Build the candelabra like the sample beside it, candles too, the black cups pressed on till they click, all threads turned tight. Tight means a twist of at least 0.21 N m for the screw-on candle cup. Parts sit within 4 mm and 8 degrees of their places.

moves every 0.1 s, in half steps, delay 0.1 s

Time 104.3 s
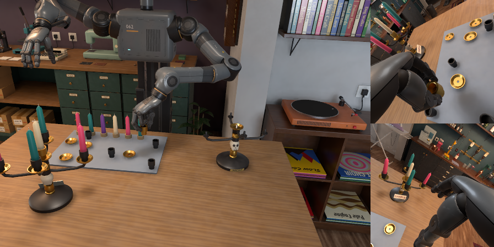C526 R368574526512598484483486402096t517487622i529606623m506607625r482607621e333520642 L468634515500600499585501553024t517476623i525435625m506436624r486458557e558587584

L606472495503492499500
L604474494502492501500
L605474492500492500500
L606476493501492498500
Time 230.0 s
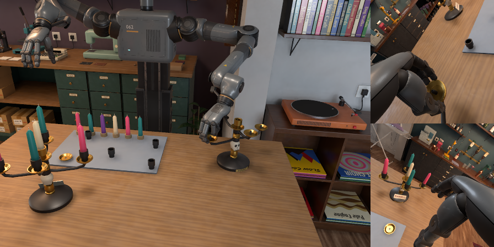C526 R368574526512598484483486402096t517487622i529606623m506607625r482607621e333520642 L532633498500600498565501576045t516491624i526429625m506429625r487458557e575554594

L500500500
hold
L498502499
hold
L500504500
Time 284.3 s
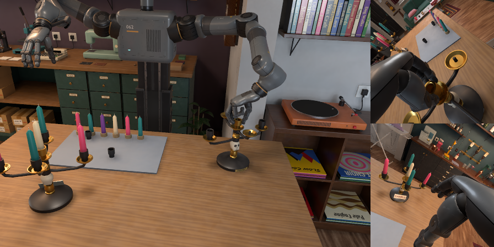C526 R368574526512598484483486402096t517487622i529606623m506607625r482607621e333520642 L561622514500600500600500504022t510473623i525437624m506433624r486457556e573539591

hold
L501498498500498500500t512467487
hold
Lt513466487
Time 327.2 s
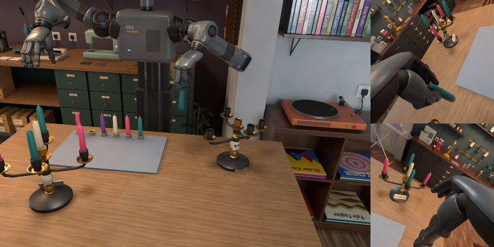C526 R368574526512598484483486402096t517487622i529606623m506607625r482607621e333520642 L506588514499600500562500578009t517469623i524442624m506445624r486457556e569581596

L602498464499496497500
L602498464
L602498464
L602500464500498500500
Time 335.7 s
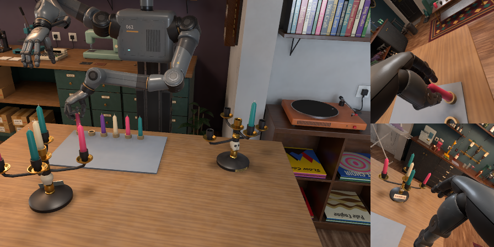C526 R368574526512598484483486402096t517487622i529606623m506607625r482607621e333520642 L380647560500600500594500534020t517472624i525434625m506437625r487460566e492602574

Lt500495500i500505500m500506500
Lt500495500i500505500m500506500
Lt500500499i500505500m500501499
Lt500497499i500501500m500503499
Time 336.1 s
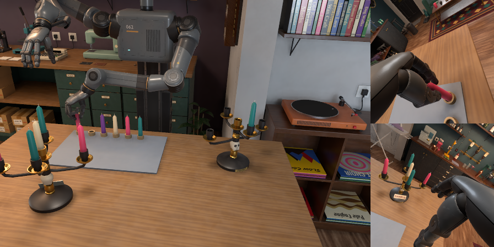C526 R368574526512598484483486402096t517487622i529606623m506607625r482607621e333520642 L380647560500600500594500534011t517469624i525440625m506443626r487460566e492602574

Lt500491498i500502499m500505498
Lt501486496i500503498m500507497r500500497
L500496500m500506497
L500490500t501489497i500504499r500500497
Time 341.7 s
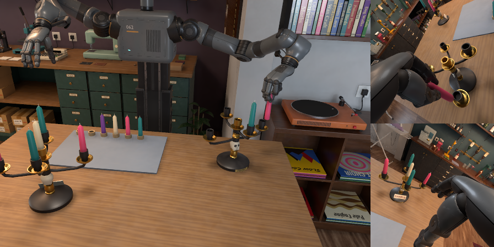C526 R368574526512598484483486402096t517487622i529606623m506607625r482607621e333520642 L592601523500600500577500564009t517467624i525441624m506443625r486457556e578574614

hold
hold
L490504509
L484512516502500501500i499507498
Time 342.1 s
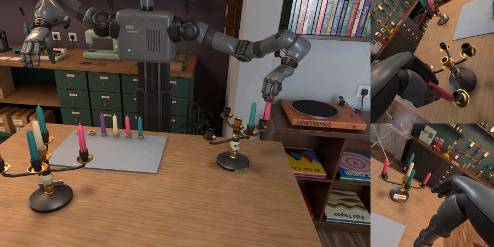C526 R368574526512598484483486402096t517487622i529606623m506607625r482607621e333520642 L591600523500600500577500564009t517467624i525441624m506443625r486457556e578574614

L486518514503500503500
L494520506
L497524501t502488496i500505498m500507497
L498526499t501490497m500506498
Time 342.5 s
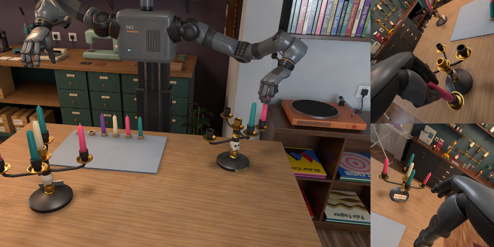C526 R368574526512598484483486402096t517487622i529606623m506607625r482607621e333520642 L589604526498600501577500564009t517467624i525441625m506443625r486457556e577576617

L500522500
L500516500
hold
hold
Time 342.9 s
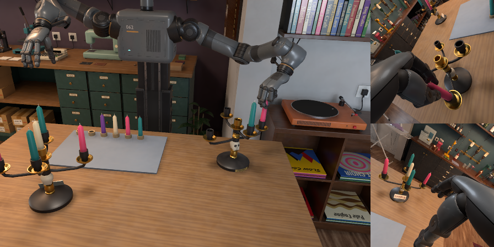C526 R368574526512598484483486402096t517487622i529606623m506607625r482607621e333520642 L589608526498600501577500564009t517468624i525441624m506443625r486457556e577578617

Lt501487496m500506497
Lt501488497
Lt501491498i500504499m500504498
L500504500t500497500i500501500m500502500
Lt500501500i500499500m500499500
Lt500501500i500499500m500499500
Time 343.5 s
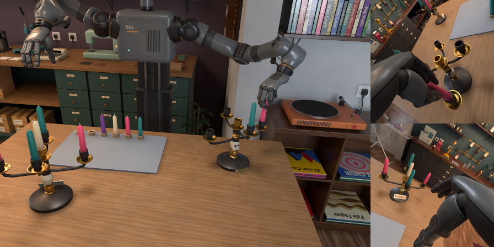C526 R368574526512598484483486402096t517487622i529606623m506607625r482607621e333520642 L589608526498600501577500564010t517469624i525440625m506443626r486457556e577578617

L500500500t500502500i500498500m500498500
L500482500t500502500i500497500m500497500
L496462501t500505500i501494500m500493500r500501502
L475446506t500509499i501489500m500487499r500501505
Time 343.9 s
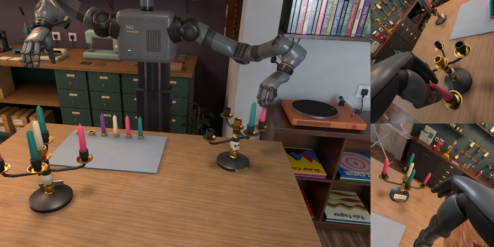C526 R368574526512598484483486402096t517487622i529606623m506607625r482607621e333520642 L589606526498600501577500564016t517471624i525437624m506440625r486457556e577578617

L450442510502500501500t500512499i501487500m500485499r500502506
L423458515504500501500t500508499i501491500r500502506e503496522
L403478517503502503500r500501505
L394498518503502503500r500500504
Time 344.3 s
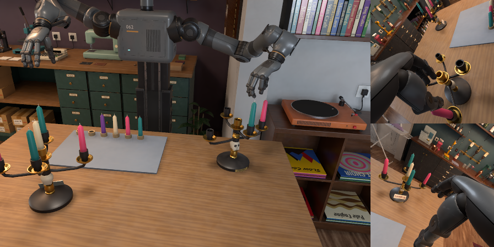C526 R368573526512598484483486402096t517487622i529606623m506607625r482607621e333520642 L576596528498600503577500563041t517482623i526424625m506425624r487460563e578576620

L394508518503502503500
L395518520505502504500
L396522518505502504500
L396526518503502503500
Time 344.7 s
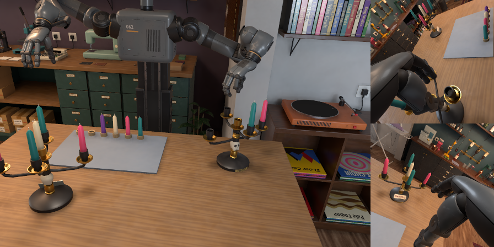C526 R368574526512598484483486402096t517487622i529606623m506607625r482607621e333520642 L550599532496600506578499562042t517483623i526424625m506424624r487460566e576581625

L396528518503502503500e497510509
L396530518504502506500
L397532517
L398532517503500503500
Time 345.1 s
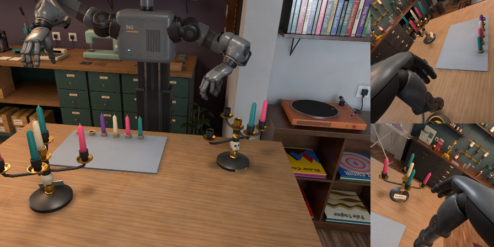C526 R368574526512598484483486402096t517487622i529606623m506607625r482607621e333520642 L530605536494599508579500561042t517483623i526424625m506424624r487460567e575583626

L400534518503502503500
L399534515502502505500
L398536517504502506500
L398538517
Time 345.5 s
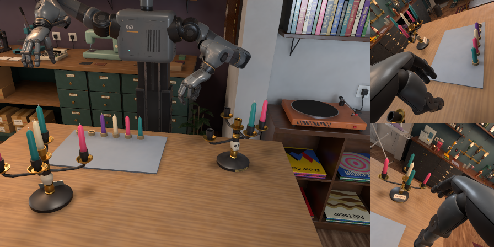C526 R368574526511598484483486402096t517487622i529606623m506607625r482607621e333520642 L505614540491599512580500560042t517483623i526424625m506424624r487460567e574585622

L401538516503500503500
L401538516503502503500
L401540516503502503500e468540459
L401542516503500503500e458550462
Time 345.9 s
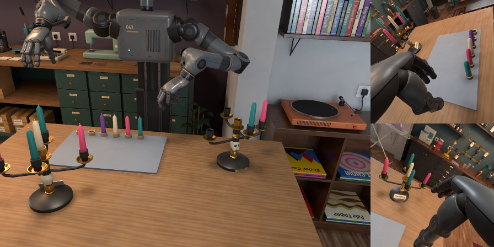C526 R368574526511598484483486402096t517487622i529606623m506607625r482607621e333520642 L486621543490598514581499559042t517483623i526424625m506424624r487460567e571589615

L404542515503500503500e456550463
L414538514501502503500e456546469
L428534513501502503500
L448530509
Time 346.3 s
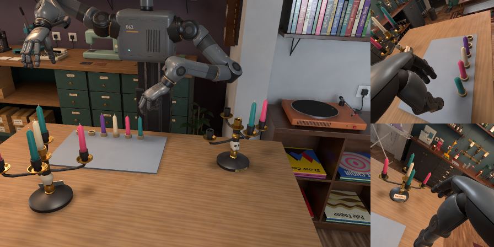C526 R368574526512598484483486402096t517487622i529606623m506607625r482607621e333520642 L466630546489598517581499558042t517483623i526424625m506424624r487460567e562599607

L464524506
L482514504
hold
hold
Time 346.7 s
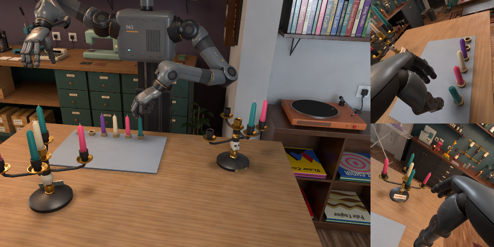C526 R368574526512598484483486402096t517487622i529606623m506607625r482607621e333520642 L459634548488598517581500558042t517483623i526424625m506424624r487460567e556604605

hold
hold
L492518510t500498500i500502500m500503500
L486536521t500495500i500505500m500505500
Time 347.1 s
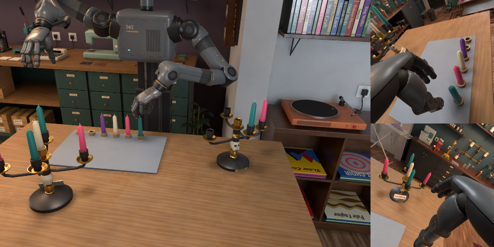C526 R368574526512598484483486402096t517487622i529606623m506607625r482607621e333520642 L459634548488598517581500558042t517483623i526424625m506424624r487460567e557604605

L483542524m500505500
L484538522t500496500i500505500m500505500
L487534519t500497500i500505500m500505500
L491528514i500505500m500505500
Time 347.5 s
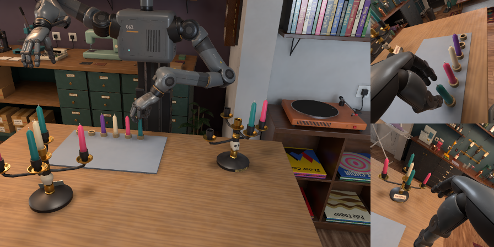C526 R368574526512598484483486402096t517487622i529606623m506607625r482607621e333520642 L456644553488598517581500558030t517477623i526431625m506431625r487460567e554607609

L495522509t499497500i500505500m500505500
L496516505t499497500i500505500m500505500
Lt500497500i500505500m500505500
Lt500496500i500505500m500505500
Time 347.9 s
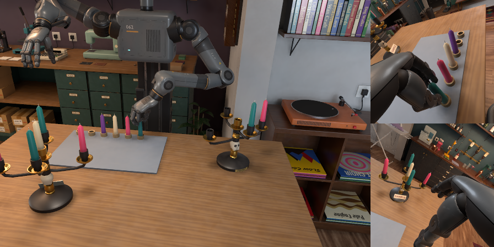C526 R368574526512598484483486402096t517487622i529606623m506607625r482607621e333520642 L455647554488598517581500558020t517474623i525437625m506437625r487460567e554608611

L500500500i500505500m500505500
Lt500496500i500505500m500505500
Lt500496500i500505500m500505500
Lt500501500i500501500m500505500
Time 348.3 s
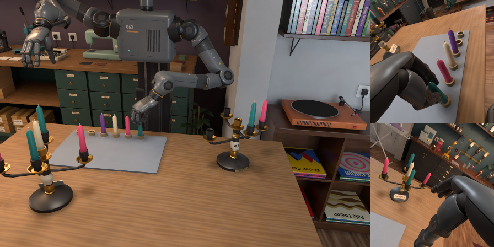C526 R368574526512598484483486402096t517487622i529606623m506607625r482607621e333520642 L455647554488598517581500558012t517471623i524442625m506443625r487460567e554608611

Lt500498499i500502499m500501499
Lt501492498i500504498m500502498r500500499
L500498500t501489498m500502498r500500497
L500492500i500504499m500503498
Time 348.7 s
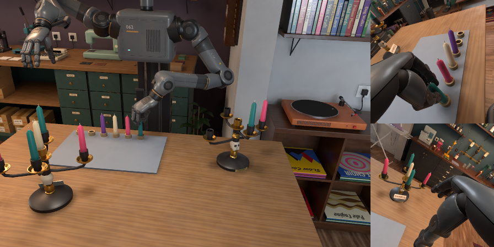C526 R368574526512598484483486402096t517487622i529606623m506607625r482607621e333520642 L455647554488598517581500558011t517471623i524443624m506444624r487460566e554608611

L500476500i500505499m500504498r500500497
L503462499r500500497
L515446488t501491498i500506498m500505498r500500497
L528438476r500500497
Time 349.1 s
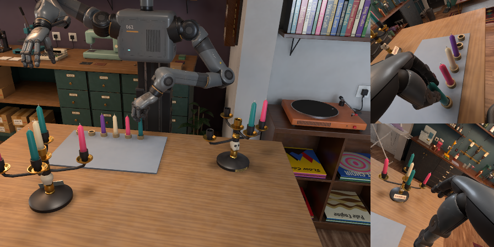C526 R368574526512598484483486402096t517487622i529606623m506607625r482607621e333520642 L455641554488598517581500558010t517470623i524442625m506444624r487460562e554607609

L547436468t501490497r500500497
L564436463
L576438465t501489497i500506498r500499498
L581442469m500505498e539458510
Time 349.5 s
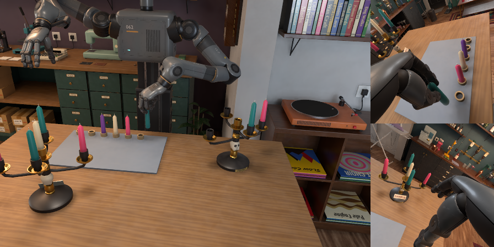C526 R368574526512598484483486402096t517487622i529606623m506607625r482607621e333520642 L469626546488598517581500558010t517470623i524443625m506444624r487459558e563598606

L582446472t501488497i499507498r500499499
L584448472m500506497r500499499
L588450474r500499499
L588452474r500499499
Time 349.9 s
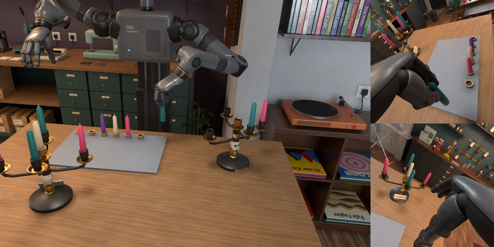C526 R368574526512598484483486402096t517487622i529606623m506607625r482607621e333520642 L485616541488598517581500558009t516469623i524443625m506444624r487458557e569591609

L589452476
L591454477
L592456479
L592456479
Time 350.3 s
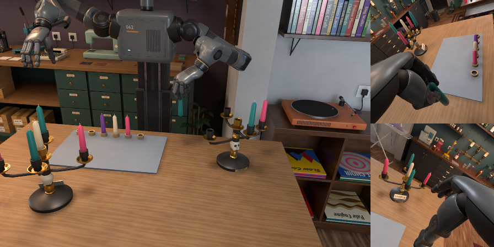C526 R368574526512598484483486402096t517487622i529606623m506607625r482607621e333520642 L504605536487598517581500559009t516469623i524443625m506444624r486457556e573585614

L592458479
L594460480
L596460481
L596462481
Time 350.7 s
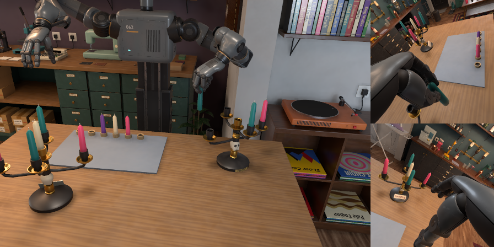C526 R368574526512598484483486402096t517487622i529606623m506607625r482607621e333520642 L527595531487598517581500559009t516469623i524443625m506444624r486457556e575581615

L595466483
L592470486
L584478489
L572488494
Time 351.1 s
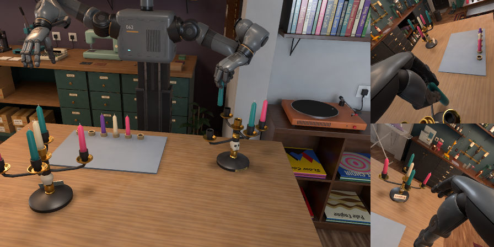C526 R368574526512598484483486402096t517487622i529606623m506607625r482607621e333520642 L545589528487598517581500559009t516469623i524443625m506444624r486457556e576578614

L551504501
L527516507
L511514506
Lt502488497i499507497m500505498
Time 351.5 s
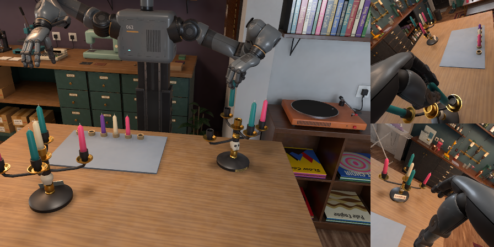C526 R368574526512598484483486402096t517487622i529606623m506607625r482607621e333520642 L554590529487598517581500559009t516469623i524443625m506444624r486457556e577577614

L498500499
hold
hold
hold
L488504511498500499500
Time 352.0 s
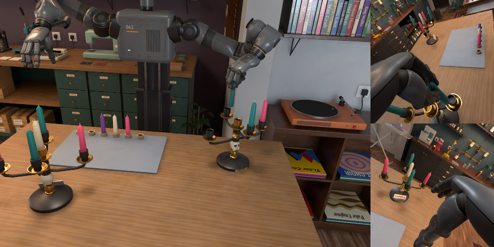C526 R368574526512598484483486402096t517487622i529606623m506607625r482607621e333520642 L554591529488598517581500559009t516469623i524443625m506444625r486457556e577577614

L479510518496500499500
L484518516496500499500
L491522507
L497524501
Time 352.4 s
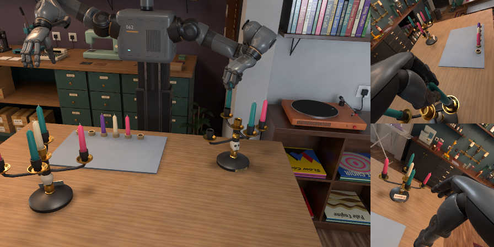C526 R368574526512598484483486402096t517487622i529606623m506607625r482607621e333520642 L551593531489598515581500559009t516469623i524443625m506444625r486457556e576579617

L500526500
L501522498
L500516500
hold
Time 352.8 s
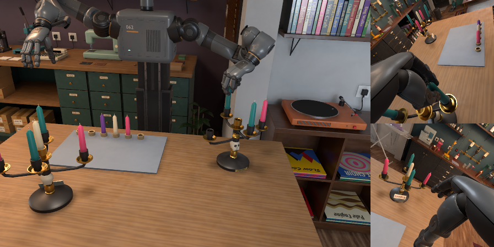C526 R368574526512598484483486402096t517487622i529606623m506607625r482607621e333520642 L551598531489598515581500559009t516469623i524443625m506444625r486457556e575582619

hold
hold
hold
L500502500t501494499i500504499m500503499
L500504500t500501500i500501500m500501500
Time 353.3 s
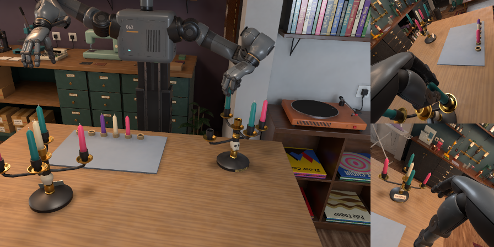C526 R368574526512598484483486402096t517487622i529606623m506607625r482607621e333520642 L551599531489598515581500559009t516469623i524443625m506444625r486457556e575582619

L500502500i500499500m500499500
L500498500t500501500i500498500m500498500
L501482496t500501500i500497500m500497500
L503462492t500502500i500497500m500497500
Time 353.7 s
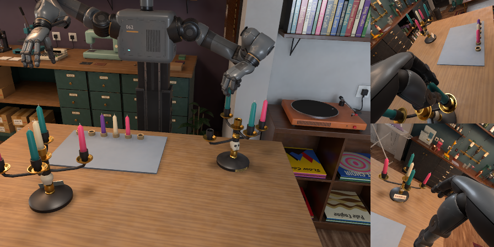C526 R368574526512598484483486402096t517487622i529606623m506607625r482607621e333520642 L551598531489598515581500559013t516472624i525441625m506442625r486457556e575582619

L498442487t500508500i501490500m500488500r500501504
L489432483t500512500i501485500m500484500r500501505
L459436485i501487500m500486500r500501505
L426452493t500504500r500501505
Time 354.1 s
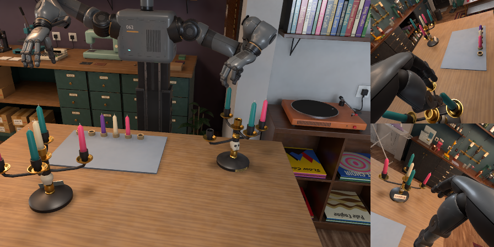C526 R368573526511598484483486402096t517487622i529606623m506607625r482607621e333520642 L549586528489598515581501559035t516481624i526429625m506429625r487458560e577577614

L406478503r500501505
L399502511r500501504e498502495
L397520515e497508501
L398530517501500503500e496510499
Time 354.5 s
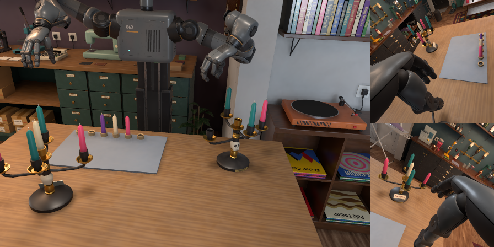C526 R368574526511598484483486402096t517487622i529606623m506607625r482607621e333520642 L529582529489598515581500559042t516483624i526424625m506424625r487460566e577575610

L402536519
L403538517
L402540519
L404542519
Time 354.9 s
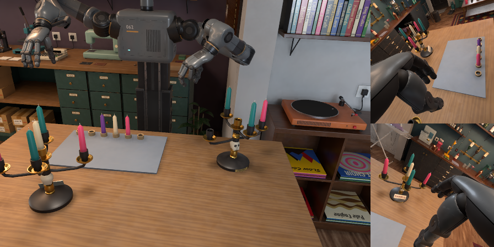C526 R368574526511598484483486402096t517487622i529606623m506607625r482607621e333520642 L505591533489598516581500558042t516483624i526424625m506424625r487460566e575577608

L406544520
L408544521
L408546521
L408548521
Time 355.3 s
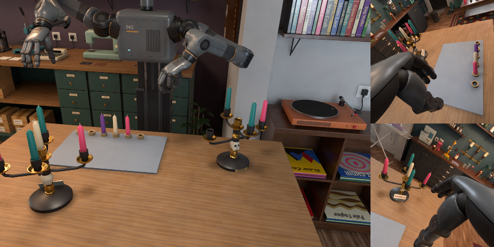C526 R368574526511598484483486402096t517487622i529606623m506607625r482607621e333520642 L485601537489598516581500558042t516483624i526424625m506424625r487460566e572580602

L406548520501500503500
L406548520
L408550521e451550464
L410552521e444554467
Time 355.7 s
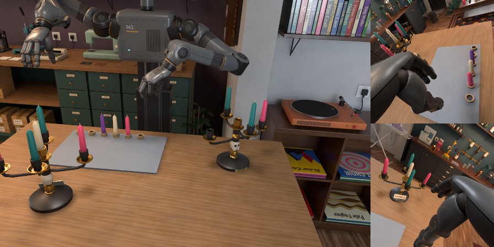C526 R368574526511598484483486402096t517487622i529606623m506607625r482607621e333520642 L467610541488598517581500558042t516483624i526424625m506424625r487460566e567585595

L410552521500498500500
L410552519
L410552519
L414552521
